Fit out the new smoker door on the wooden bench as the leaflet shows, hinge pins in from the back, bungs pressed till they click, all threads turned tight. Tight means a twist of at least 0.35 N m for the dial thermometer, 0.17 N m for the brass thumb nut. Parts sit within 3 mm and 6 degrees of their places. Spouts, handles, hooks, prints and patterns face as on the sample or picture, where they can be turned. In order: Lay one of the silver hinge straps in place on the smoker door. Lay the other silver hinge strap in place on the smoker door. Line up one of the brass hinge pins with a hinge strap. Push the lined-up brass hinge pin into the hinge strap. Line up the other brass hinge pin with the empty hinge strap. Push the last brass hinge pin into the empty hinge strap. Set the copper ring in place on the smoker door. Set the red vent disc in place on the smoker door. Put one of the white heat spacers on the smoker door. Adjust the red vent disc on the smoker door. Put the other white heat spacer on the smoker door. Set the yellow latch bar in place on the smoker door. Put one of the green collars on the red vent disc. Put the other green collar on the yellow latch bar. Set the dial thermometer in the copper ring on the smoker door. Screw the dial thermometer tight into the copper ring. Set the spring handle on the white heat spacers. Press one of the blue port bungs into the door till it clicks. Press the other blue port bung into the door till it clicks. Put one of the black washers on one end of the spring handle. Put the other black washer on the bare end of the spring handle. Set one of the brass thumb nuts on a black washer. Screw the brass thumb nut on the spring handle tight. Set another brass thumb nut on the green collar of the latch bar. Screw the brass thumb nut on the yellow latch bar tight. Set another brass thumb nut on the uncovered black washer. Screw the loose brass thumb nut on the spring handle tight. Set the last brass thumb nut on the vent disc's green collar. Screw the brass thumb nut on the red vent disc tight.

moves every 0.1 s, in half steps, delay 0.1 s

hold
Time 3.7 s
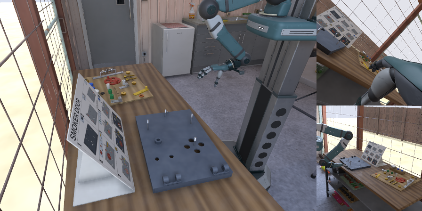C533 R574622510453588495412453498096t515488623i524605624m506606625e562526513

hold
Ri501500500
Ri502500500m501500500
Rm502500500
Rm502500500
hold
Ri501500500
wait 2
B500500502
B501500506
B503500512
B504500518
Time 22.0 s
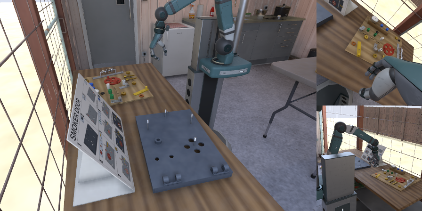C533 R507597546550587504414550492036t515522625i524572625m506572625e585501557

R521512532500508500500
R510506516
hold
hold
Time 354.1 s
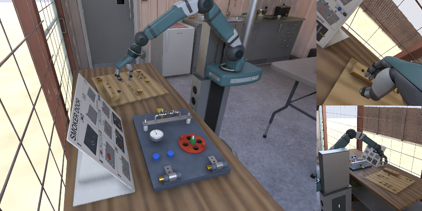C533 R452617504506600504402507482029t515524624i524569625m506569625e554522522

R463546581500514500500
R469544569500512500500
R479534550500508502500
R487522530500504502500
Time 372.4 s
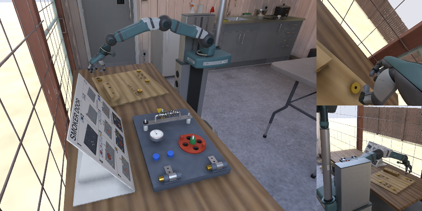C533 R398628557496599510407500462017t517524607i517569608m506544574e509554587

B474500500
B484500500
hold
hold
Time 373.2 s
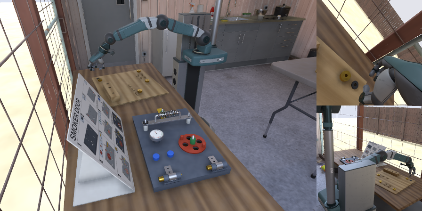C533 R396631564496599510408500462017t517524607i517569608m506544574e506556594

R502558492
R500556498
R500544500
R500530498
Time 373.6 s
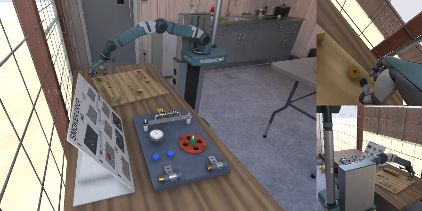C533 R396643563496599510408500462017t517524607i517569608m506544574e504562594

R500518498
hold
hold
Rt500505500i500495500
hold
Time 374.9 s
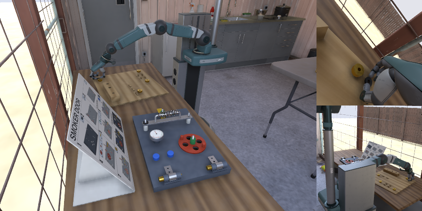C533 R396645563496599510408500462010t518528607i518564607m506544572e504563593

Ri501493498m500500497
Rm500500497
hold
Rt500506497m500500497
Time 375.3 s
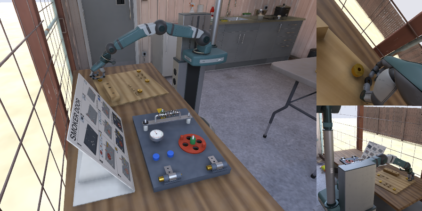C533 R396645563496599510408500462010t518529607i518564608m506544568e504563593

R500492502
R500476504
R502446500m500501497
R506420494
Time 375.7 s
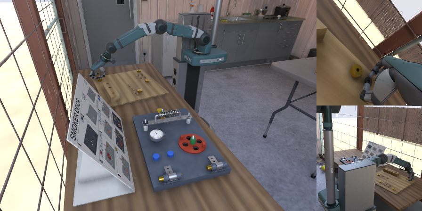C533 R396643564496599510408500462010t518529607i518564608m506544565e504561594

R512404488500498500500
R518398482500496500500
R535410469500494500500
R553428451500490500500
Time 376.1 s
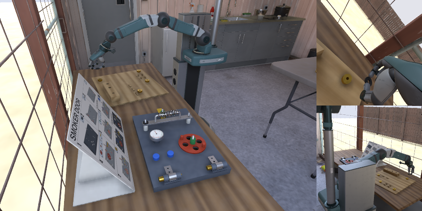C533 R398623561495599510408500460010t518529607i518564608m506545563e509549594

R567456437500488498500
R575482429500486498500
R579496425500484500500
R581500423500484500500
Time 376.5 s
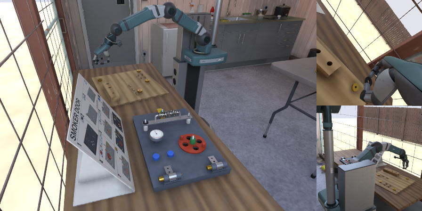C533 R414613547494599509413500451010t518529607i518564608m506545563e521533589

R581500423500484498500
R581500423500484498500
R581500423500484498500
R581500423500482500500i501492496
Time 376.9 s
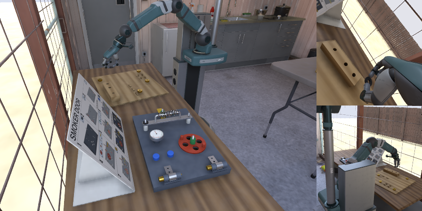C533 R432613530493599509419500441010t518529607i518564608m506545563e529526584

R581500421500482500500
R581500421500482498500
R581500423500482498500
R583500423500482500500
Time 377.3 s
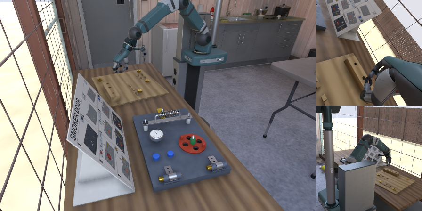C533 R447613516492599508427500431010t518529607i518564608m506545563e535523580

R583498421500482500500
R581500421500482500500
R581500421500482500500
R583500423500482500500
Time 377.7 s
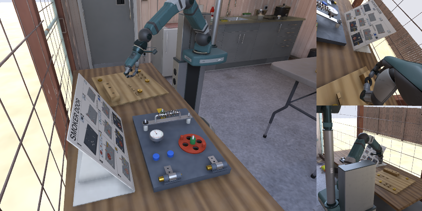C533 R465613499491599507438500422010t518529607i518564608m506545563e542521575

R583500423500482500500
R583500423500482500500
R583500423500482500500
R583500423500482500500
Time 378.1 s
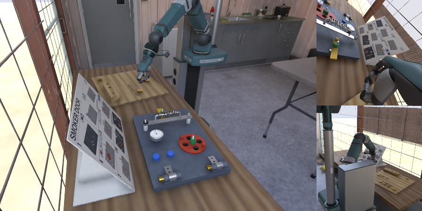C533 R482613483490599506450500414010t518529607i518564608m506545563e548521569

R583500423500482500500
R583500423500482500500
R583500423500482500500
R583500423498484500500
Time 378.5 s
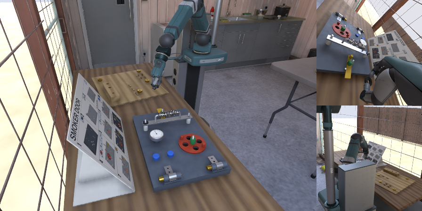C533 R502613464490599504464500407010t518529607i518564608m506545563e554525559

R583506425498484500500
R581512425500484500500
R581522425500484500500
R579530427500484500500
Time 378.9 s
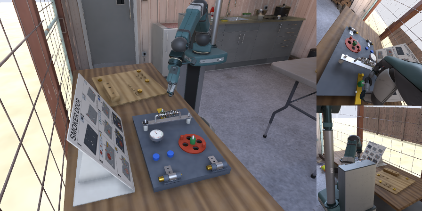C533 R517614449490599503475500403010t518529607i518564608m506545563e558530553

R573534435500486500500
R563536445498490500500
R545528461498492500500
R528518476
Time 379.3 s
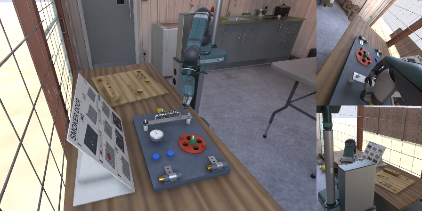C533 R533621435489599502485501401010t518529607i518564608m506545563e563541544

R514508488
hold
hold
hold
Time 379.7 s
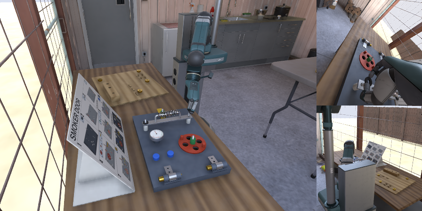C533 R536624432490599502487500401010t518529607i518564608m506545563e564544541

R496510502t500505498i502492496
R494518502
R496518500
R498514500
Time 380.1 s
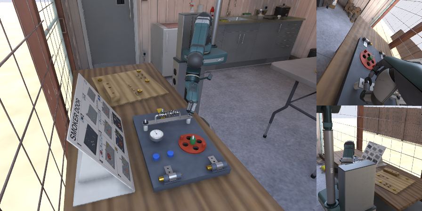C533 R536626432489599502487500401010t518529607i518563608m506545563e564545541

R500508500
hold
hold
R500498500
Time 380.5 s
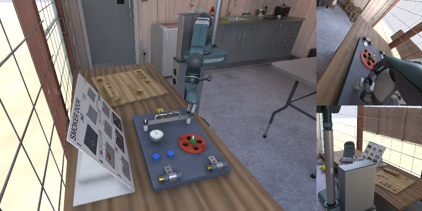C533 R535627432489599501487500401011t517528607i519563607m506545563e563545541

R500494500
R500496500t501507497
R500504502
R500508500
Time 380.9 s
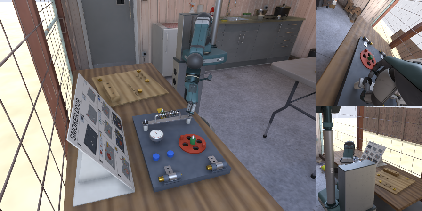C533 R535627432489599501487500401010t517529607i519562607m506545563e563545541

R500504500
hold
hold
R498496500
R498492500
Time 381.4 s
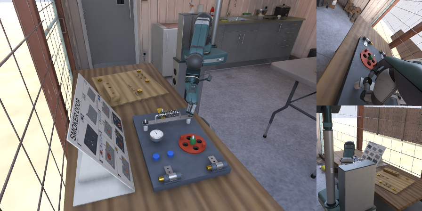C533 R535627432489599501487500401010t517529607i519562607m506545563e563546541

R498498500
R498506500
R500508500
hold
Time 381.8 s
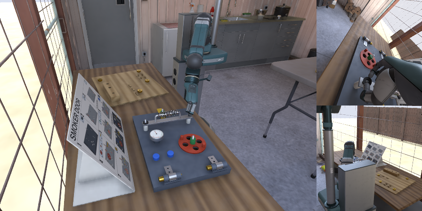C533 R535627432489599501487500401010t518529607i519562607m506545563e563546540

hold
R500510498
R500520498
R500520498
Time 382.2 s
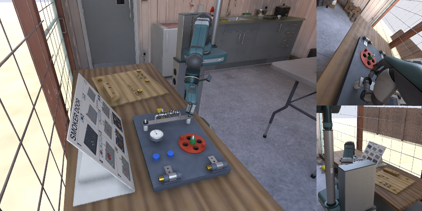C533 R535629432489599502487500401010t517529607i519562607m506545563e563547540

R500514500t501505497i500495498
Rt500502499i500498499
Rt500499500i500501500
Rt499496500i500503500
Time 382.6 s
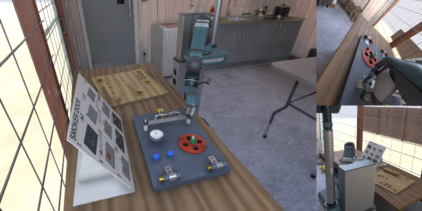C533 R535631432489599502487500401010t518529607i518563607m506545563e563548540

Ri500503500
R500500500t500498500i500503500m500499503
Ri499502500m500500506
Rt500501499m500500506
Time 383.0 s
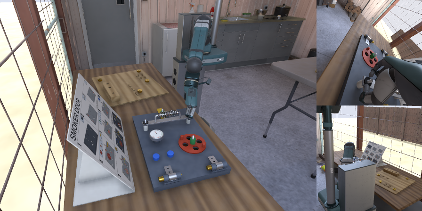C533 R535631431489599502487500401015t517526607i518566607m506544563e563548540

Rm500500506
Rm500499505
Rm500499504
R500496500
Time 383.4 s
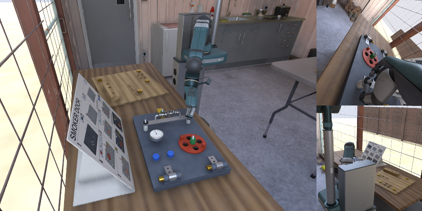C533 R535631431489599502487500401014t517526606i517567607m506544571e563548540

R500480500
R500460500
R500438500m500501501
R500426500
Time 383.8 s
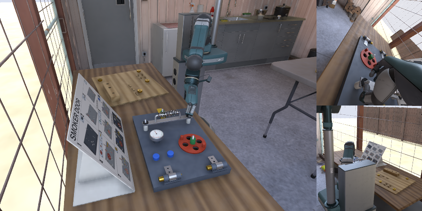C533 R535627431489599501487500401014t517526606i517567607m506543573e563546540

R500440500
R500460500
R500482500
hold
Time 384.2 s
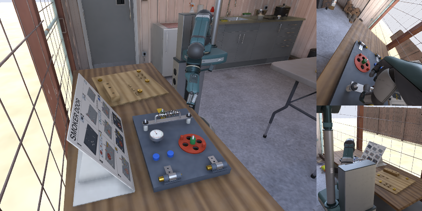C533 R535614431489599501487500401014t517526606i517567607m506544574e564541543

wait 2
Rt500500502i500502503m500500501
Rt501494509i499509511m499501510
Rt500480516i500523517m498513533
Rt499469515i504532513m499543547
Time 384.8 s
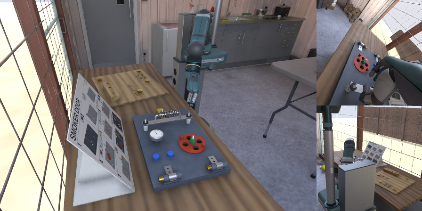C533 R535614431489599502487500401021t518523612i516573616m506544581e564541543

Rt500470508i507525506m501557538
Rt499480501m502546517
Rt498491498i504505499m502526502
hold
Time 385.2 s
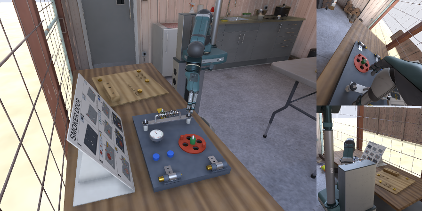C533 R535614431489599502487500401096t517490624i523602625m506600626e564541543

hold
hold
hold
R488496512500504500500t500510502i500494501m500494500
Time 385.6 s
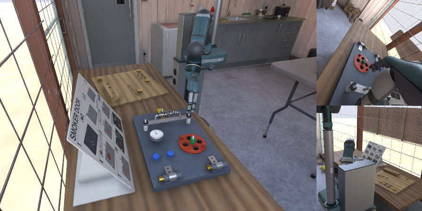C533 R535614431489599502487500401096t515488623i524606624m507606626e564541543

R472492528500508498500t500518502i500488501m500488500
R449492547500512498500t500516501i500487500
R431496565500516498500t500511500i500489500m500489500
R425498573500518498500t500511500i500488500m500489500
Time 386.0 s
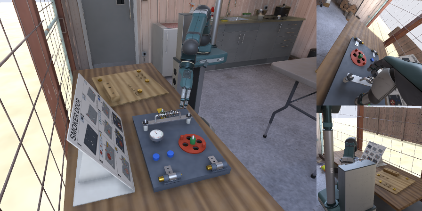C533 R525612441491600502478500402072t515506625i524591625m507594626e561534549

R423498575500518498500t500514500i500487500m500488500
R421500575500518500500t500513500i500488500m500488500
R419500575500518498500i500490500m500488500
R419500575500520498500t500502500i500495500m500494500
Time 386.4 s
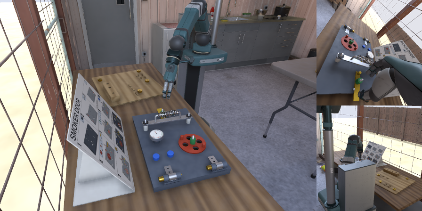C533 R508612457492600503465500406043t515520625i524576625m507578626e555526557

R421500575500520498500t500502500i500496500m500494500
R421500577500520498500m500498499
R419500577500520500500t500506499i499496500m500496499
R419500577500520500500t500501500i500499500m500499500
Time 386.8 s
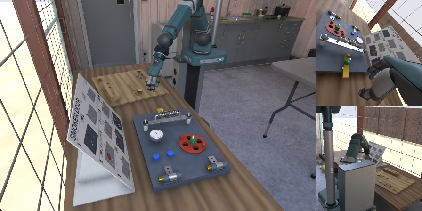C533 R493612472494600503452500412037t515521625i524572625m507573625e552523563

R421500575500520498500t500499500i500501500
R421500575500520498500
R419500577500522498500i500501500
R419498577498522500500
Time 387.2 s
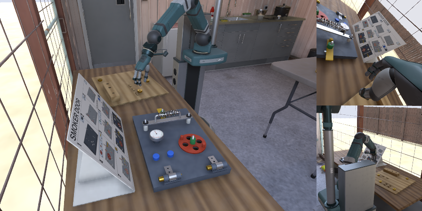C533 R474612490496600503437500422036t515521624i524572625m507573625e545521572

R419498577498520500500
R421500577500520498500
R421502579500520498500
R419500579498520500500
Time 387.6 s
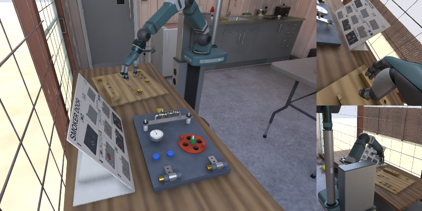C533 R459612504498600503427500432036t515521624i524572625m507573625e540521576

R421500577498520500500
R421500577500520498500
R421500577500520498500
R421500579498520500500
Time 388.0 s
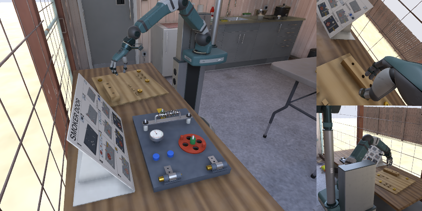C533 R440612523499600502416501446036t515521624i524572625m507573625e532524582

R421500579498520500500
R423500579498518500500
R423504577498518500500
R423510577498518500500
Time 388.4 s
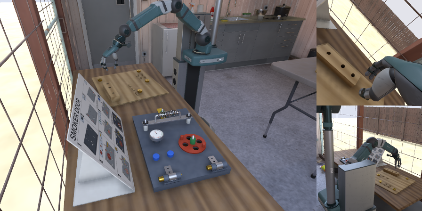C533 R425613537500600501410500457036t515521624i524572625m507573625e526528586

R423518575498516500500
R425530573500516500500
R429538571500514500500
R437542565500512502500
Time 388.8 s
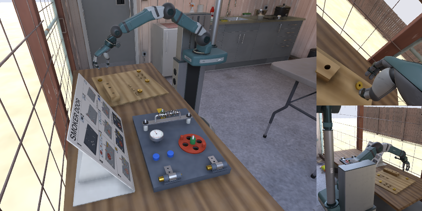C533 R406619555501600500405501470036t515521624i524572625m507573625e513541592

R447544555500510502500
R461534537500508502500
R478522524
R490510512
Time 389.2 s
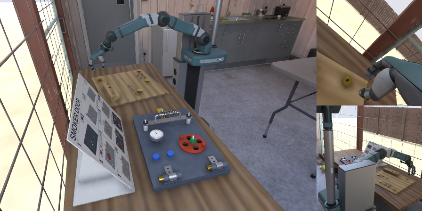C533 R398626563500600500403500476036t515521624i524572625m507573625e508551595

hold
hold
hold
B504500500
B515500500
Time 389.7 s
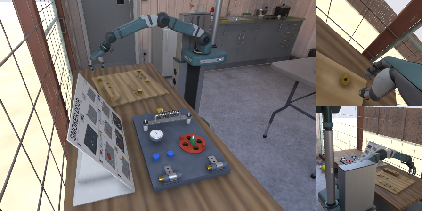C533 R397627564500600500403500476036t515521624i524572625m507573625e507551595

B526500500
B527500500
B517500500
hold
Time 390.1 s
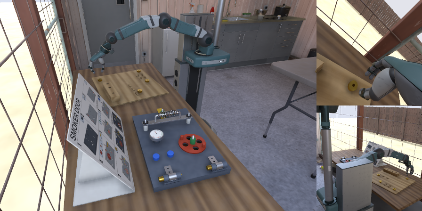C533 R400627555500600501403500476036t515521624i524572625m507573625e510551587

hold
hold
hold
hold
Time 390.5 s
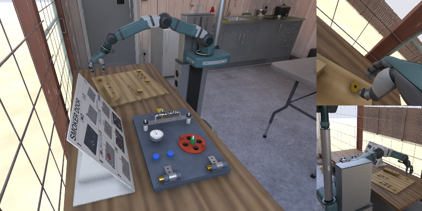C533 R400627554500600500403500476036t515521624i524572625m507573625e511551585

hold
R502516498
R506536494
R506552494
